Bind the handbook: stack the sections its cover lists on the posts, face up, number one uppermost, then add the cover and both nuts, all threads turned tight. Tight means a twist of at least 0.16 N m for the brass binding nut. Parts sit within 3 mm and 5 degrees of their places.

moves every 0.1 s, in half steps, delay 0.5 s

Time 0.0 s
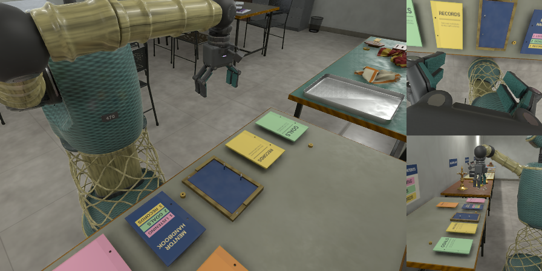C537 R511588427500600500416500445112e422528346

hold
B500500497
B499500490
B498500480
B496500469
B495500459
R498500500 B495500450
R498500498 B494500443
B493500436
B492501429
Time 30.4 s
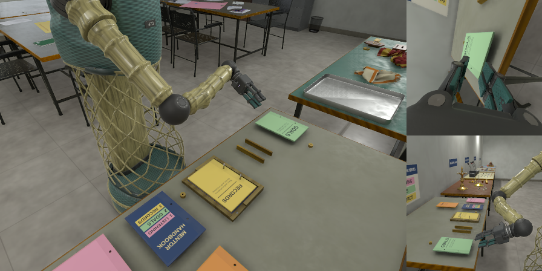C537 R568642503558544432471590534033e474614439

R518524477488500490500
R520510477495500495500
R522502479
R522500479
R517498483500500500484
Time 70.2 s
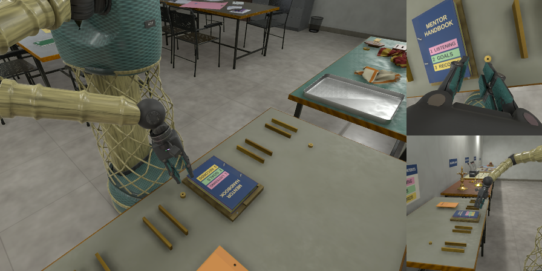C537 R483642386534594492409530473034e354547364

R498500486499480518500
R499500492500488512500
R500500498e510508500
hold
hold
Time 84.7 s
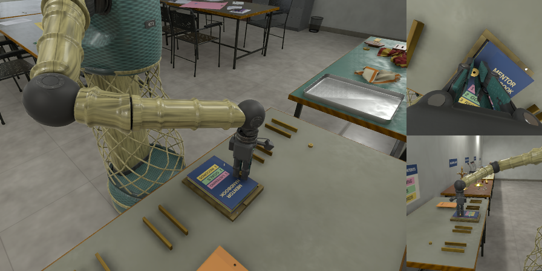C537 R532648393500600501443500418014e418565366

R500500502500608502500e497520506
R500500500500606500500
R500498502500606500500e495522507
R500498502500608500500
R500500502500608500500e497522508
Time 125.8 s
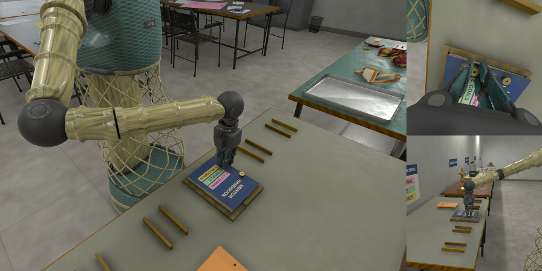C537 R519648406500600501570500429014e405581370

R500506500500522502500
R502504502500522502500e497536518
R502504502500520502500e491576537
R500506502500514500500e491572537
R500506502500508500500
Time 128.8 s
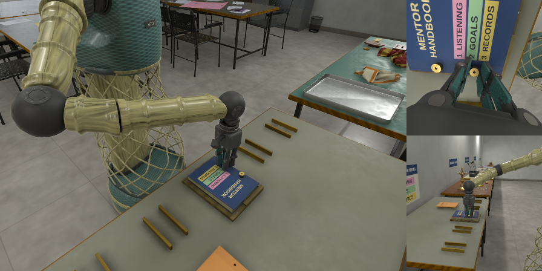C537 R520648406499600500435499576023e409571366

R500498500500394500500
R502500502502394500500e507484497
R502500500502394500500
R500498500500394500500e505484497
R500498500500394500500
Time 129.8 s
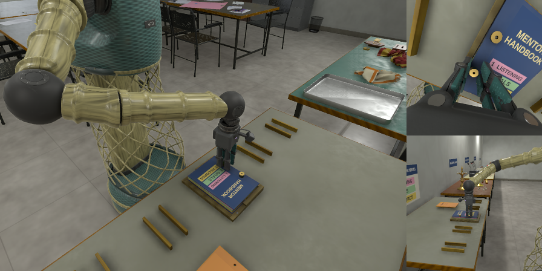C537 R520648406499600500457500410023e412560364

R500500500500608500500e495522505
R502500502498608500500
R502500502498608500500e497522506
R502500500500608500500
R500500500500606500500e493522505
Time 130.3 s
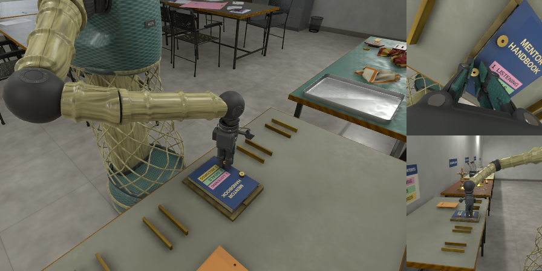C537 R520648406499600500446500416014e412560364

R500500500498606500500
R500500500498608500500e495524507
R500500500500608502500
R500500502500606502500e497522508
R502500502498606502500
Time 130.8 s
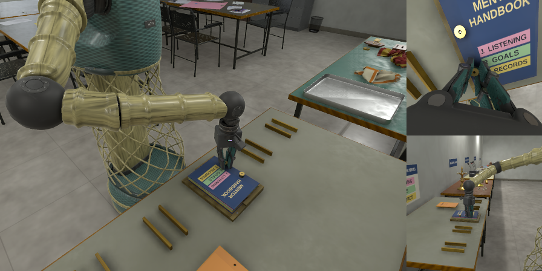C537 R520648406499600501400499500014e410565365

R500500502498608502500e495524507
R500500500500608500500
R500500500500606500500e493524507
R500500502498606500500
R502500502498608500500e494524509
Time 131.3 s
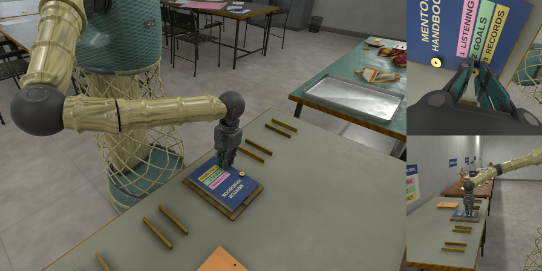C537 R520648406499600501446499584014e409571366

R502500502498608500500
R500500502498606500500e494528511
R500500502500606502500
R500500502500606502500e496528511
R502500500498608502500
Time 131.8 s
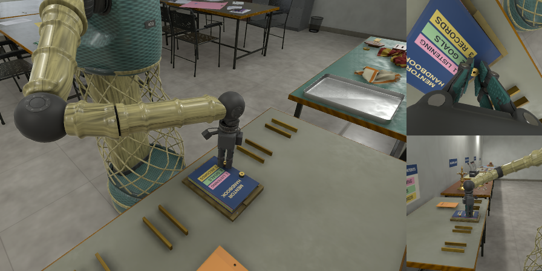C537 R519648406499600501532499595014e407576368

R500500502498608502500e496528513
R500500502500606500500
R500500502500606500500e495530515
R500500500498608502500
R502500502498608502500e499534518
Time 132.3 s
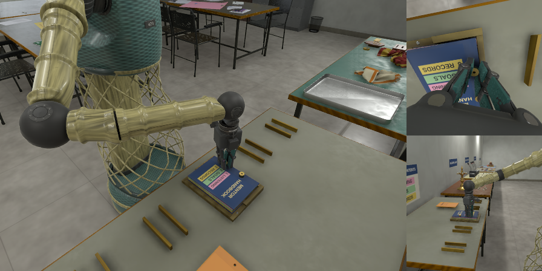C537 R519648406499600501599500515014e405584371

R502500502500600502500
R500500502500562500500
R500500500500524500500
hold
hold
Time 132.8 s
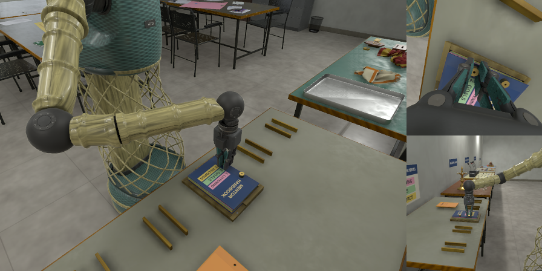C537 R519648406500600501573501432014e404590374

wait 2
R500500500500454500510e503490494
R500500500500410500509
R500500500500394500500e505470483
R500498502500394500500
R500498502502394500500e504472487
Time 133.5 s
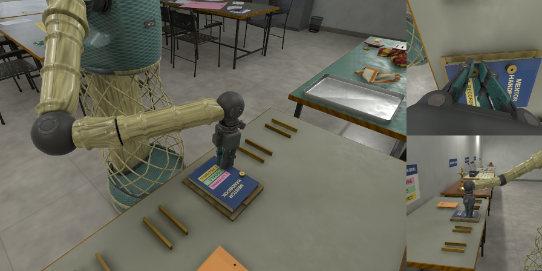C537 R519648406500600501542501409014e404594376

R500498500502392500500
R500500500502392500500e504474489
R500500500500394500500
R500500502502394498500e506478491
R500498502502394500500
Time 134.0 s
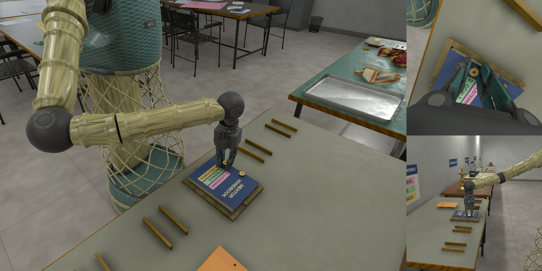C537 R519648406499600500591501460023e405588373

R500498500500392500500
R502498500500392500500e506476491
R502500502502394500500
R502500502502394500500e505480493
R500498500502392500500
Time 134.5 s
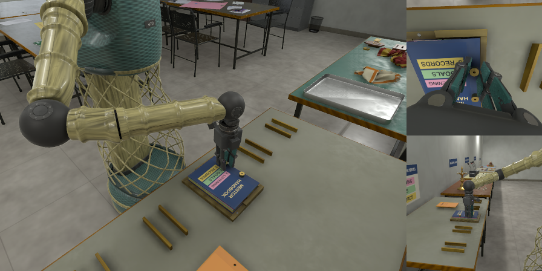C537 R519648406499600501584500555023e406581370

R500500500502392500500e503480492
R500498500500394498500
R500500500500394500500e505482495
R500498500500392500500
R500500500502392500500e505480495
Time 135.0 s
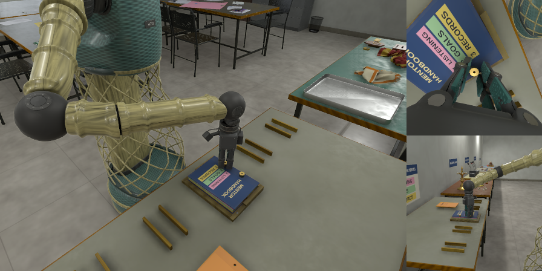C537 R520648406499600500500500600023e408574367

R500498500502394500500
R500498502502394500500e507482495
R502498500500392500500
R500500500500392500500e505484497
R502498500500392500500
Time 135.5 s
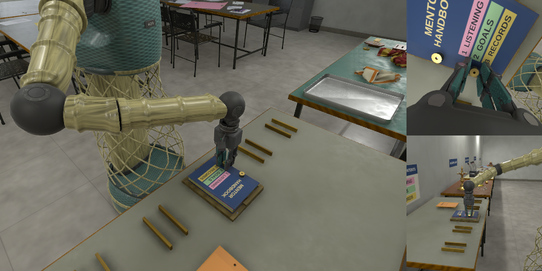C537 R520649406499600500416499554023e410568366

R500500502502394500500e505484497
R500498502502394500500
R500500500500394500500e505484497
R500500500500396500500
R500500502500444500477
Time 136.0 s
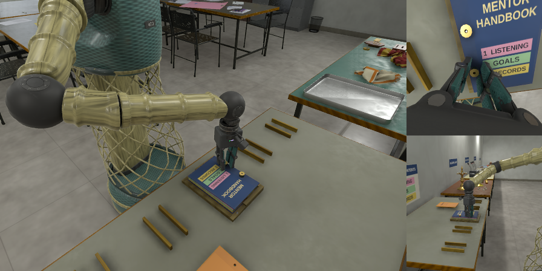C537 R520648406499600500409499458023e411563364

R502498500500524500500e500508502
R500500500500582500500
R500500500500604500500e493518503
R500500500498608500500
R500500500498606500500e493522505
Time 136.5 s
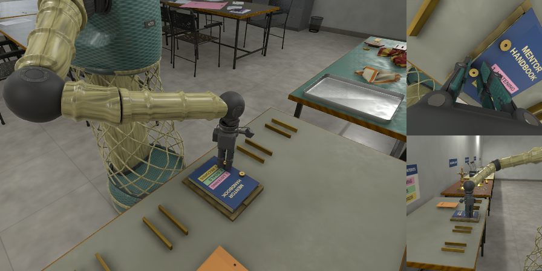C537 R520649406499600500485500401023e413558363

R500500500500606500500
R500500500500608500500e495522505
R502500502498608500500
R502500502498606500500e495522505
R502500502500606500500
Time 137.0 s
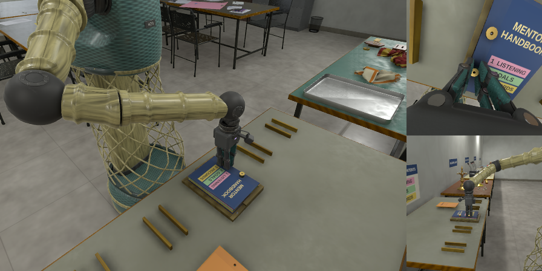C537 R520648406499600500430499429014e412561364

R500500500500608500500e493522507
R500500500500608500500
R500500502498606500500e495524507
R500500502498606502500
R500500502500608502500e495524507
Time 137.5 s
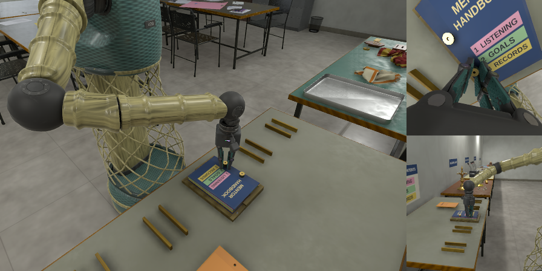C537 R520648406499600500402499520014e410566365

R502500500500608500500
R500500502498606500500e494524509
R500500502498606500500
R500500502498608500500e494526509
R502500500498608502500
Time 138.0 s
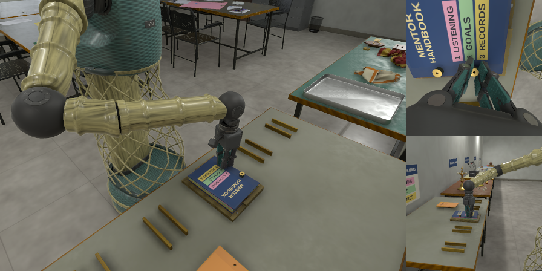C537 R520648406499600501473499596014e408573367

R500500502500606502500e496528511
R500500502500606500500
R500500502498608502500e496528513
R502500500498608502500
R500500502498606502500e496530513
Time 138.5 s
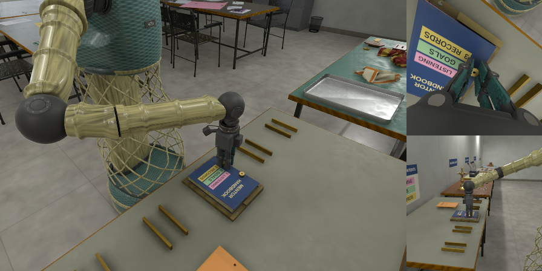C537 R520648406499600501567500575014e406579369

R500500502500606500500
R500500502500608500500e495532515
R502500502498608500500
R502500502498600500500e497532518
R500500500500562500500
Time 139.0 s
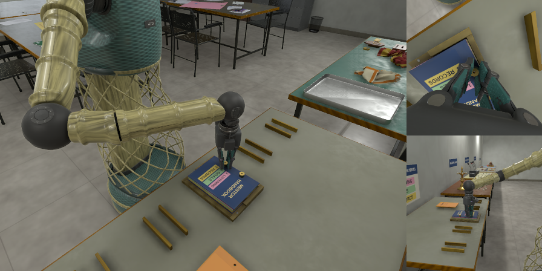C537 R520648406499600501599501485014e405587372

R500500500500522500500
hold
hold
R502500500500456500510
R502500500500412500509e504476487
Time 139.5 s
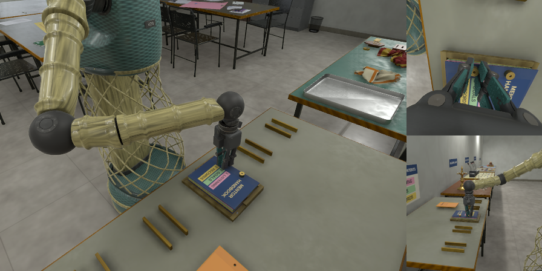C537 R520648406500600500551500414014e404593376

R500500500500394500500
R500500502502392500500e505470485
R500498502502392500500
R500498502500394500500e504472487
R500498500500394500500
